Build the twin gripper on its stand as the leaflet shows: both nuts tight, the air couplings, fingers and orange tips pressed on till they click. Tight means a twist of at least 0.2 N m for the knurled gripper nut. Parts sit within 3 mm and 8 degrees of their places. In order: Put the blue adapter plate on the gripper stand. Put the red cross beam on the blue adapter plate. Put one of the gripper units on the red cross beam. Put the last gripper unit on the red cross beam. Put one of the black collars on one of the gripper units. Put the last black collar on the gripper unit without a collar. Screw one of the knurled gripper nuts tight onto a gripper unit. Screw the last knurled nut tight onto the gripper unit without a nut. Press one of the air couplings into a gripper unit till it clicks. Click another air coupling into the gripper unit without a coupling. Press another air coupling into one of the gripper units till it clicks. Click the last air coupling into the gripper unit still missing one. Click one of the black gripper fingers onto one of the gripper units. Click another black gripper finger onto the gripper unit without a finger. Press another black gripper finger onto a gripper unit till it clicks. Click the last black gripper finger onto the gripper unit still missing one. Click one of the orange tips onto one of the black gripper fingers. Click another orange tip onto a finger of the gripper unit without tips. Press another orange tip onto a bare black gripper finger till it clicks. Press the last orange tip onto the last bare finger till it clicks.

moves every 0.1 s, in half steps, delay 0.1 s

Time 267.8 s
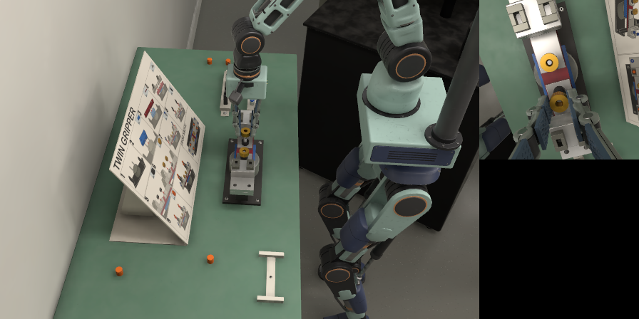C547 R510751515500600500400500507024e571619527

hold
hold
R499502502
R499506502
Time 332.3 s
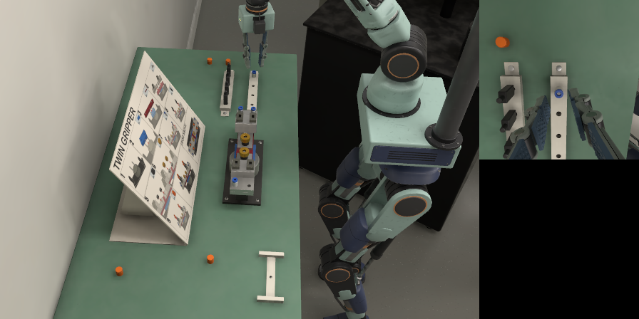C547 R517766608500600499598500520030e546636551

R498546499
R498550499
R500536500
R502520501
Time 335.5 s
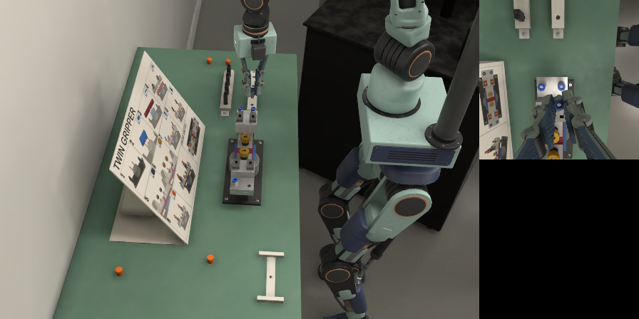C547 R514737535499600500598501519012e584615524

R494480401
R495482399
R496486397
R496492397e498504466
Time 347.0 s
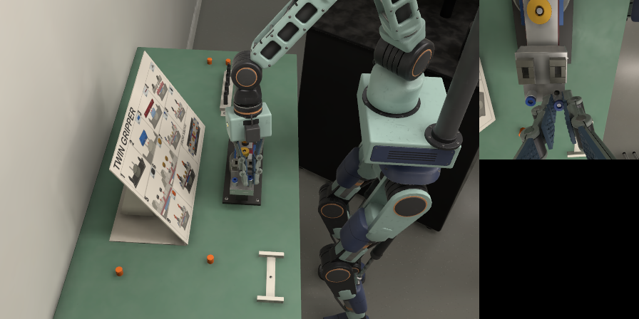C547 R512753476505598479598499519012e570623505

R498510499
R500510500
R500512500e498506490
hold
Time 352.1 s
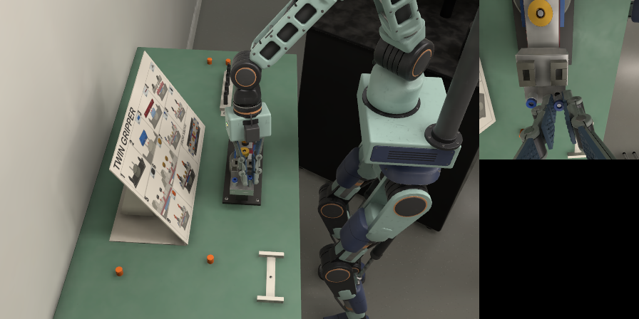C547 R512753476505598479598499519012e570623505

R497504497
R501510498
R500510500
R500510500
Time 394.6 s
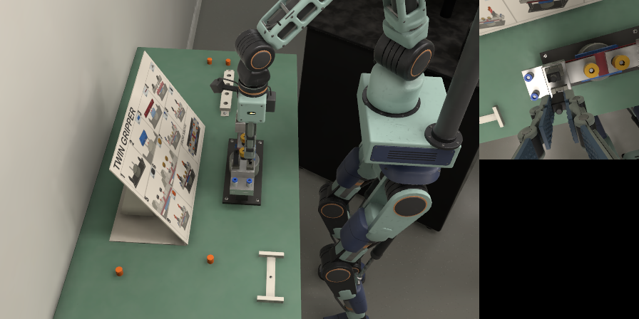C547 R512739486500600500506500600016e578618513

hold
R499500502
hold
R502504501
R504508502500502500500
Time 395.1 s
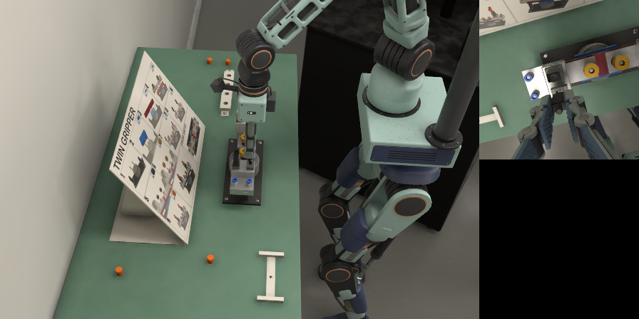C547 R512739487499600500506500600016e578618513

R504510502
R502510501
R500510500
R500510500
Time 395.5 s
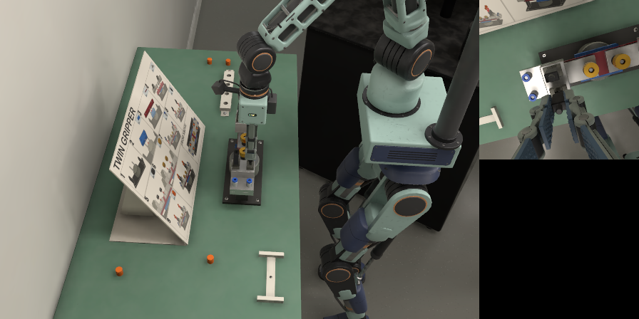C547 R512742487499600500507500600016e577618513

R500510500
R500510500
hold
R500502500
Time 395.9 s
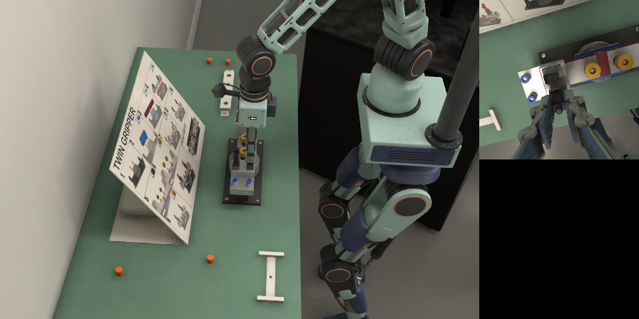C547 R513744487500600500507500600016e576618512

hold
hold
R500506500
R500512500
R500514500
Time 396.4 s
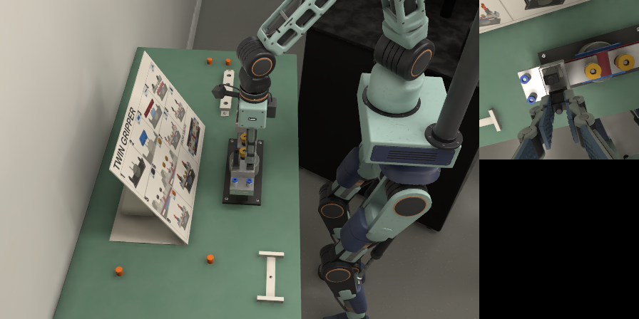C547 R513744487499600500507500600016e576619512

R500520500
hold
hold
R502512501
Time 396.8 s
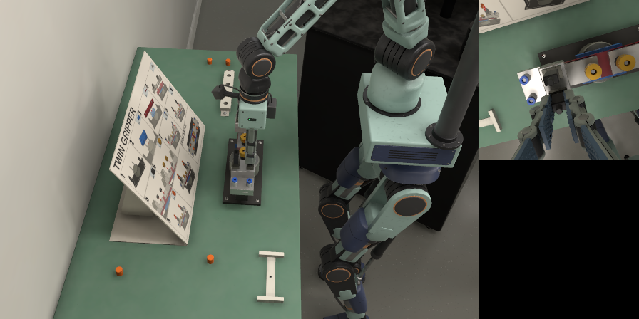C547 R512745487499600500507501600016e576619511

R502508501
R502502501
R502498501
hold
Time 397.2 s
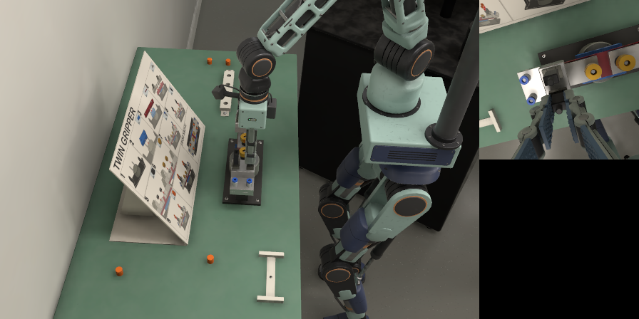C547 R512745487499600500507500600016e576619512

hold
R502498501501500498510
R502498501501500498509
hold
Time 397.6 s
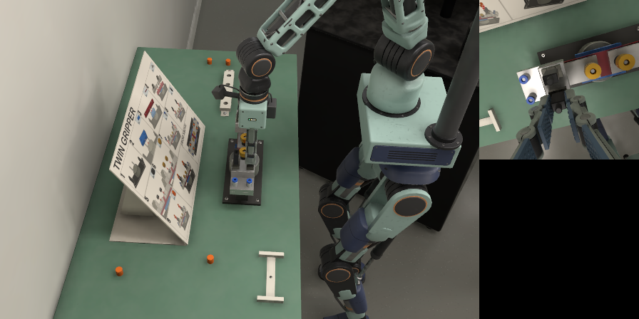C547 R513744487500600500507500600027e576619512

hold
R498486499
R500462500
R499442497
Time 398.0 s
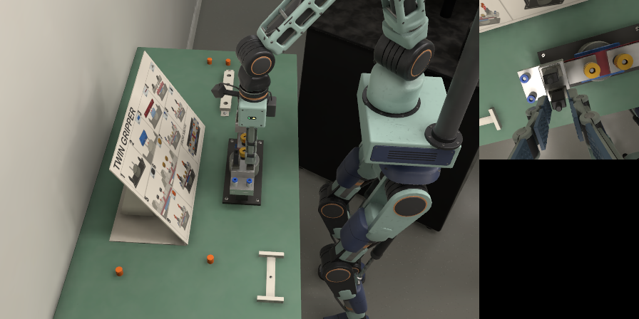C547 R513741487500600500507500600026e578618513

R496434494
R487446479
R479472458
R470504436
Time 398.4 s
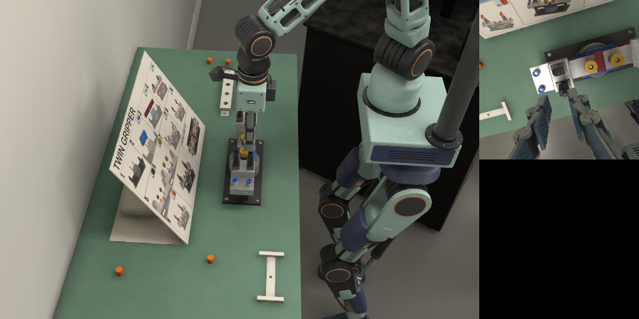C547 R511730484500600500507500600026e581616515

R461530421
R459548416500500500506
R459556416
R458562418
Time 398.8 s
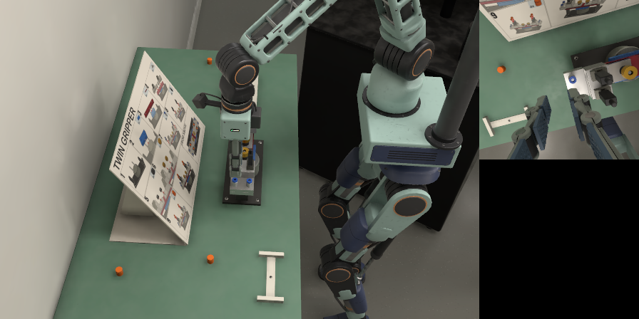C547 R503737467501600501507499600031e571623505

R460566418
R463566422
R462570424
R464574429
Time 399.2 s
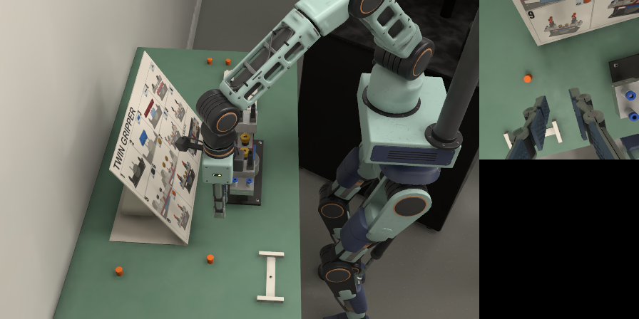C547 R493753447501600501507499600032e556639488

R469576438497500501500
R478570455
R487560475
R494538489
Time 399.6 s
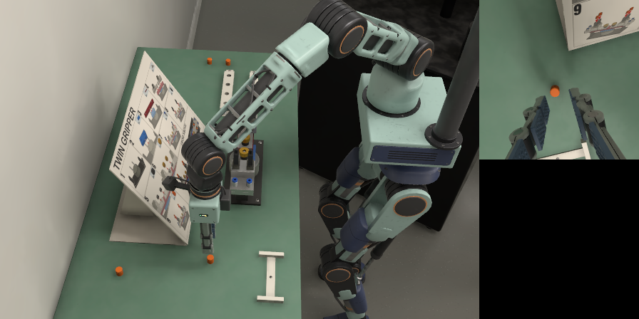C547 R488768437501600501507499600032e549653480

R497516497
hold
hold
hold
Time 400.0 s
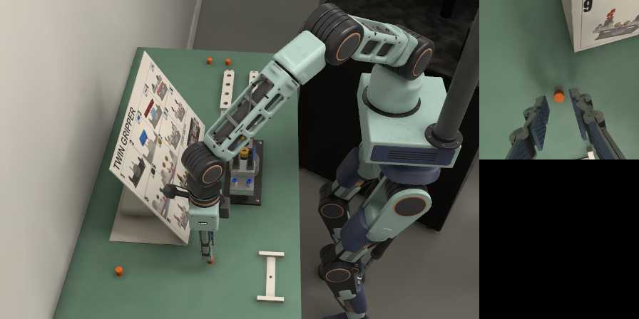C547 R488770436501600500507500600032e548654480

R505520498500498500500
R508540497e499518487
R505544498
R503534499
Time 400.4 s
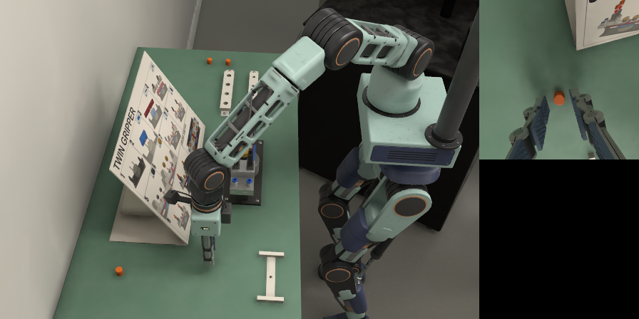C547 R489777436501600500506500600032e548657477

R499520502
hold
R500500500
R500498500500500500476
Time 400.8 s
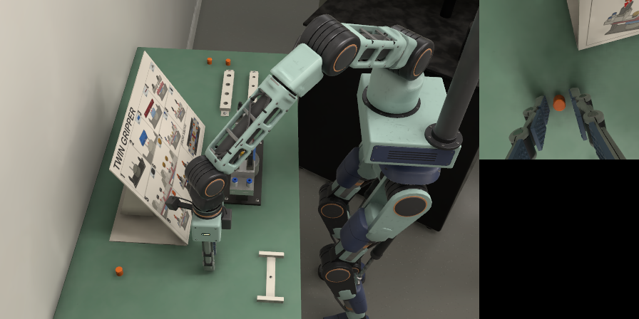C547 R489779436501600500507500600032e547659477

hold
hold
hold
hold
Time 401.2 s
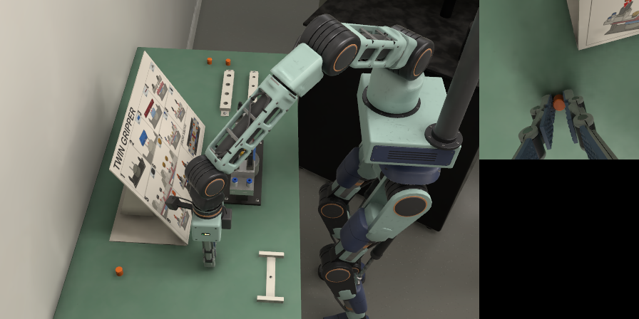C547 R489779436501600500506500600015e547659477

hold
hold
hold
R501472503
R503444508
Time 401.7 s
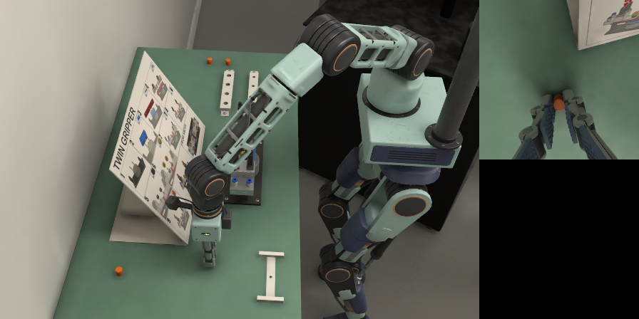C547 R489779436501600500506500600014e548657478

R508420526
R513412543
R518412558
R521418566
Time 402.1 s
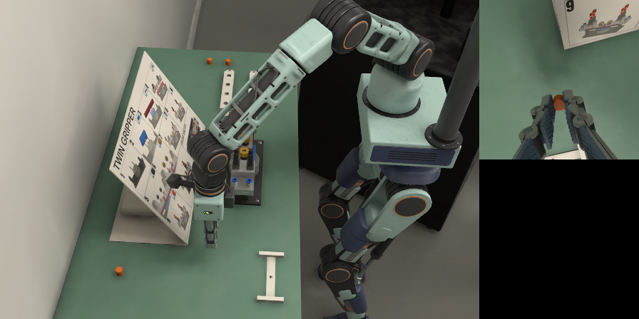C547 R491761443500600499506501600014e554643486

R523422572
R523426576
R525430581
R524434583
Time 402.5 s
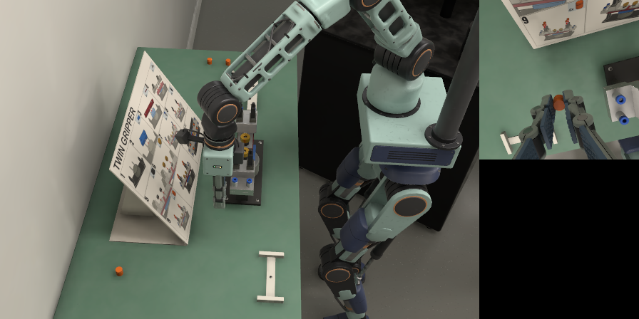C547 R496744459500600499506501600014e564629498

R522438587
R524446588
R522462582
R518478572
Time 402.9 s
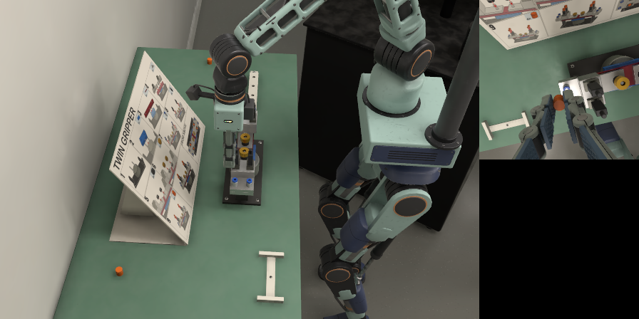C547 R501731478500600499506501600014e573620511

R512504551
R505522528
R502520510
R502508501
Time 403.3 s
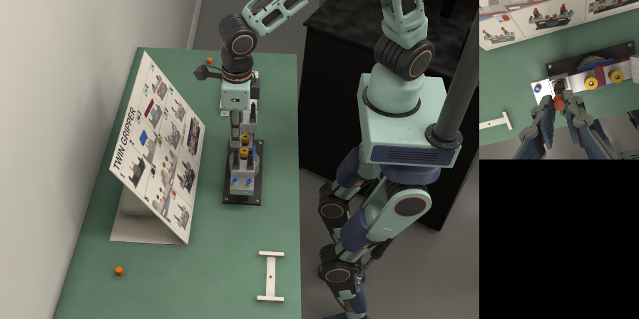C547 R503733488501600500507500600014e575619514

hold
hold
R499504497
R499508497
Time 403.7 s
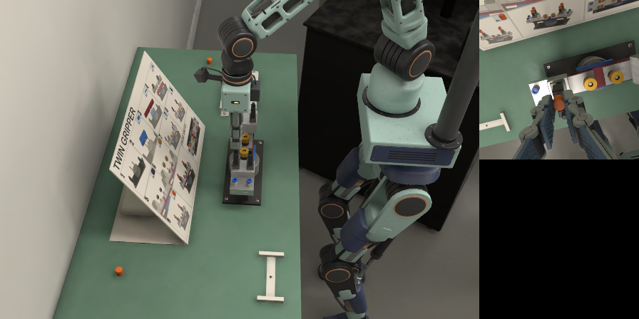C547 R504733488501600500506500600014e575619514

R499510497
R500510500
R500510500
R500510500
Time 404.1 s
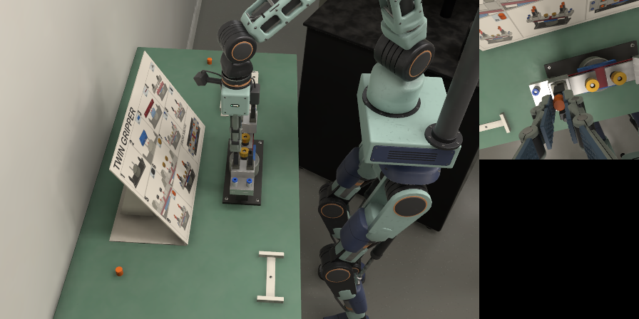C547 R504735487501600500506500600014e573620513

R500508500
R500508500
hold
hold
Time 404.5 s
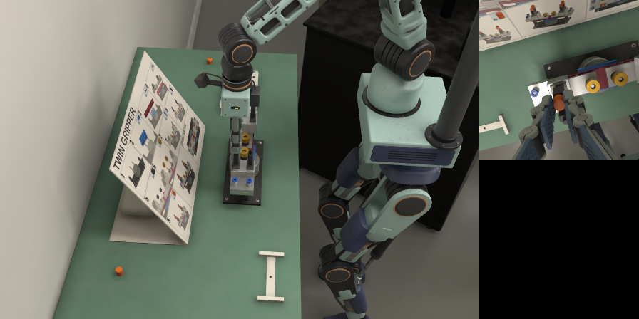C547 R504737487501600500506500600014e573620512

hold
R500512500
R500520500
R500520500
R500520500
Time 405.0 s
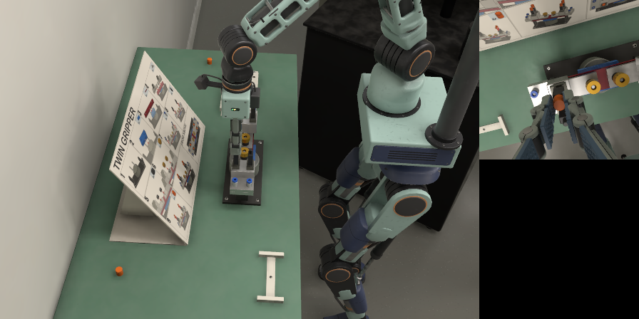C547 R504738487500600500506500600014e572620512

hold
hold
R500508500
R502506501
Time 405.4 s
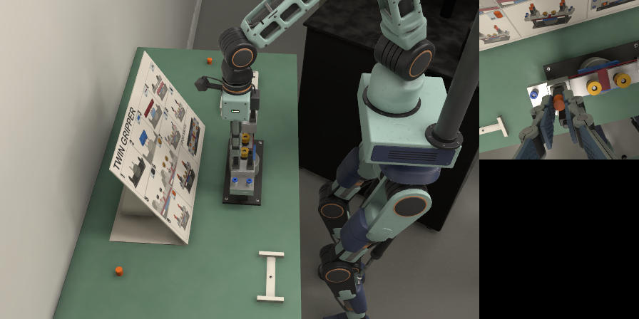C547 R504739487500600500506500600014e572620512

hold
hold
R500500500
hold
hold
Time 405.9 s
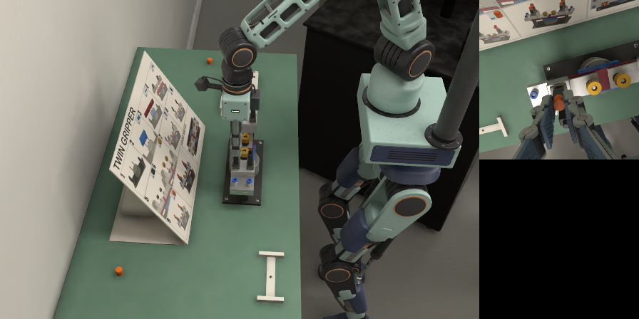C547 R504739487501600500506500600014e572620512

hold
R500500500500500500510
R500500500500500500509
hold
hold
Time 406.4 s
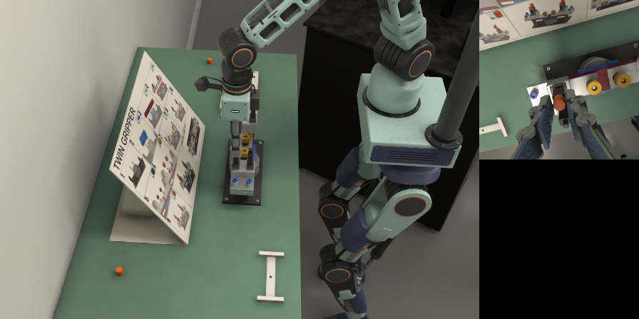C547 R504739487501600500506500600024e572620512

R500494500
R500480500
R501464507500504500500
R500452520500510500500
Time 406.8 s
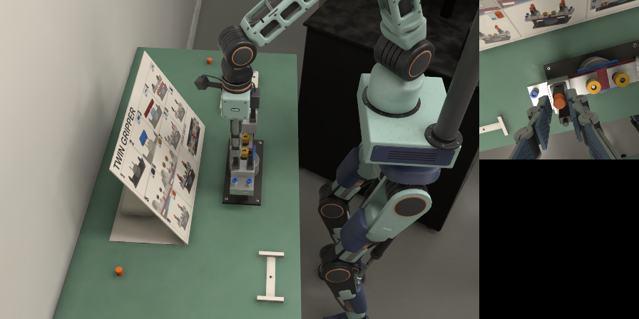C547 R504737487500600500506500600024e573620513

R497452540500516500500
R496464573500522500500
R494480596500524500500
R494494607500524500500
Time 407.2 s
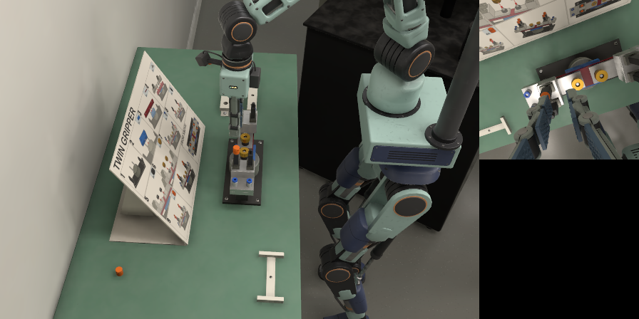C547 R503727500500600500521500598024e579616520

R496506608501522498500
R494512607501520498500
R495518605500520500508
R496520608502522501500
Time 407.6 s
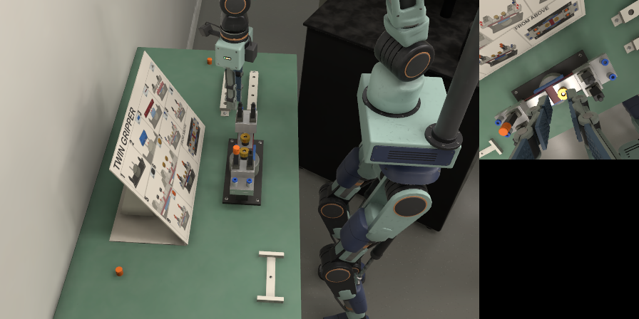C547 R502728523501600499536501593024e578616525

R496522608502520501500
R495524605502518501500
R495528605502518501500
R495528603500518500500
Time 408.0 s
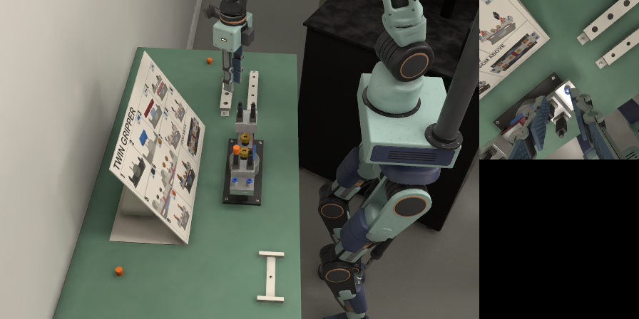C547 R500733547500600499550501587032e572618529

R494530602500520500500
R494532602502520501500
R495532603502518501500
R498534602502518501500e450530528
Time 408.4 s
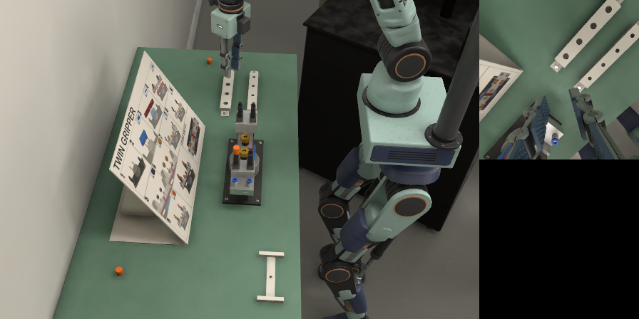C547 R499740570500600499562501578032e561623535

R496536601502518501500
R494536601502518501500
R496538601502518501500
R496540601502518501500
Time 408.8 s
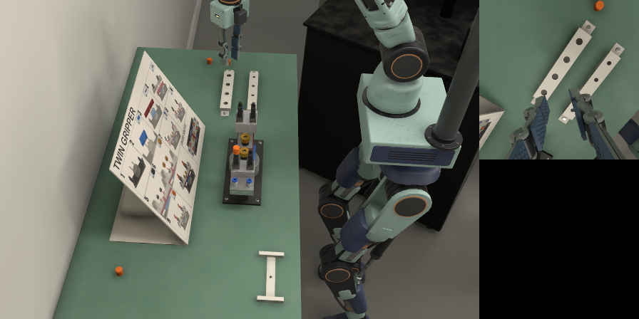C547 R498748593500600499573501569032e550631544

R496540597502520501500
R496544597502520501500
R497548595502520501500
R496552586501520503500
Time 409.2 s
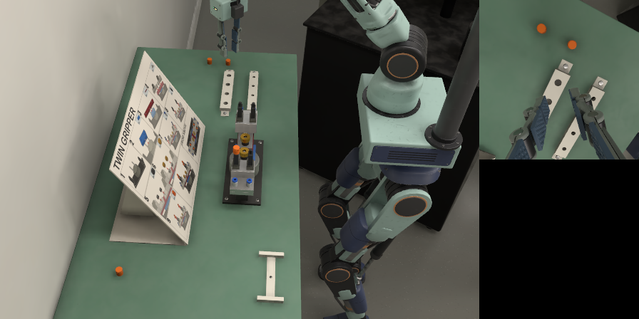C547 R497758614501600499582500557032e541643558

R497552571501520503500
R497548545502516501500
R496538523502512501500
R499518508
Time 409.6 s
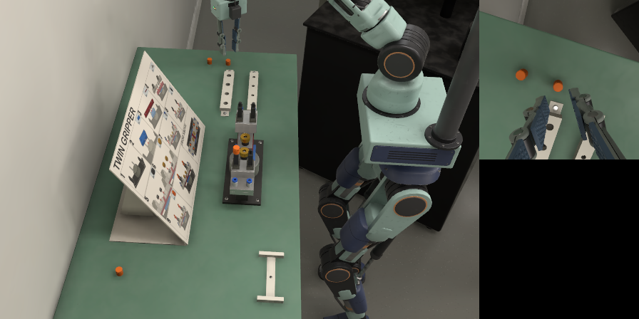C547 R497769628500600498589500545032e537653567

hold
hold
hold
R495520496
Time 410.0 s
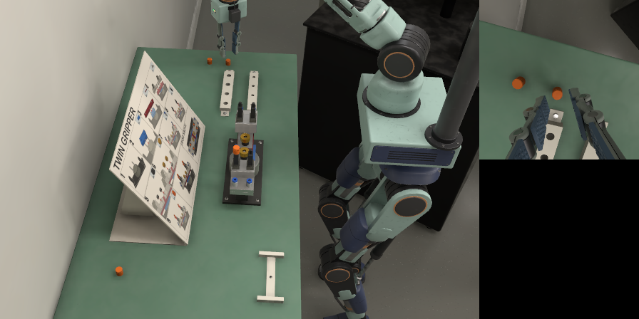C547 R497770628500600499590501544032e537653567

R494540495
R496542498
R500532500
R500518500
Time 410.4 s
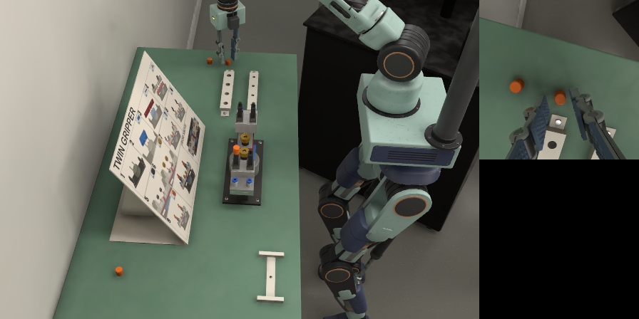C547 R496777628500600499590500544032e535657568

hold
hold
R502498501500500500476
hold
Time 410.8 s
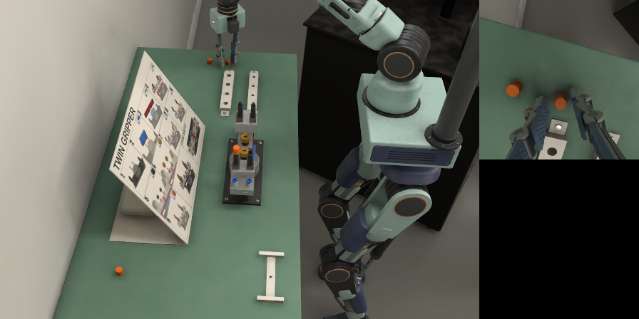C547 R496779628500600499590501544032e535658568

hold
R500500500
hold
hold
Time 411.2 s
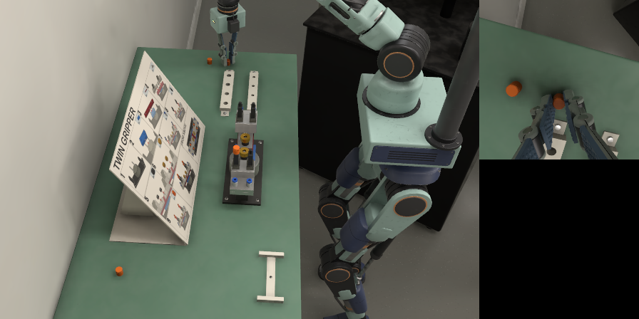C547 R496779628500600499590501544015e535658568

hold
hold
R500474496500498500500
R501444487
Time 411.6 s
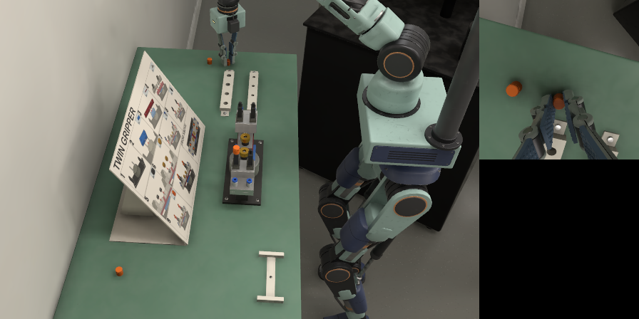C547 R496777627500600499589501545015e535656568

R506426463500496500500
R505424439500494500500e522436442
R507430420501492498500
R510440410499492497500
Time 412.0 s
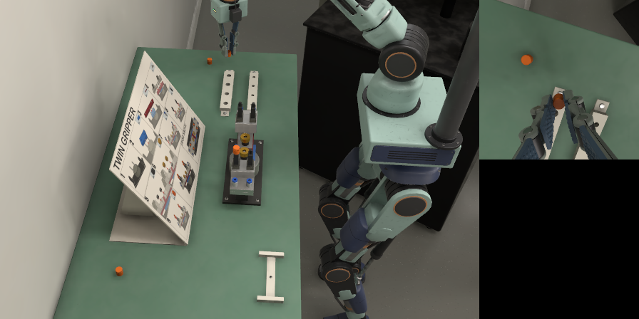C547 R497761615499600500587501549015e541642556

R511448406499494497500
R510450404499494497500
R509454401498494499500
R510456399498494499500
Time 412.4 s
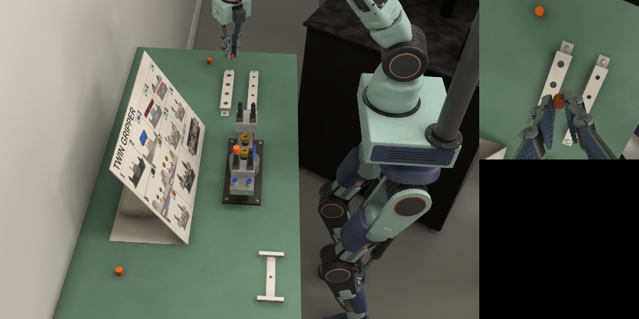C547 R500750594499600500585501553015e551630542

R511458402499494497500
R509458401499494497500
R510460399499494497500
R511462397498494499500
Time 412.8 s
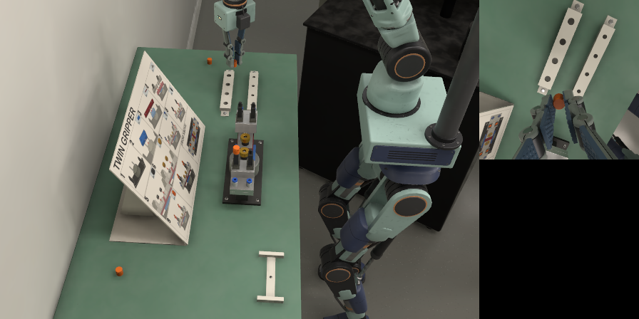C547 R502740572500600500582500557015e563622532

R511464397498494499500
R509464397498492499500
R509466397498492499500
R510472399498494499500
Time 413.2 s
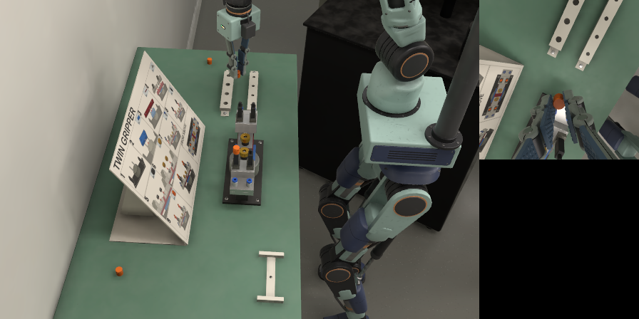C547 R505732549500600500579500561015e576616527

R509482406499494497500
R508494414499492497500
R505512439498494499500
R504526467497496501500
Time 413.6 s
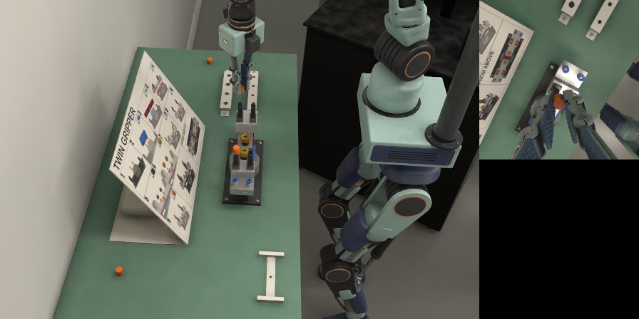C547 R506731531501600500576499565015e581615525

R501520487
R499508497500498500500
hold
R500500500500500500500
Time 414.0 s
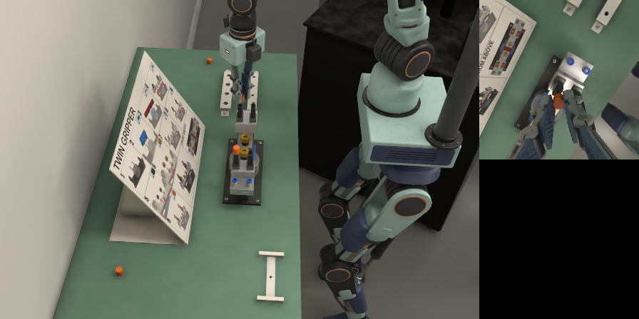C547 R507734529501600500575500566015e580616524

hold
R498502504
R496504505
R497506503
R497506501
